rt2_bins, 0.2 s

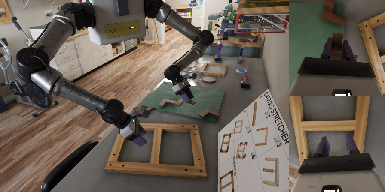R 534 -183 99, 29 49 -82, 86 -51 0, 48. L 415 197 96, 60 20 -78, 31 -95 0, 29. Camera 1041 -434 615, -76 42 -49, 52 85 -8

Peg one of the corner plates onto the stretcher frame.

0 95 150 127 130 127 148 125 147 116 128 128 128 97 254
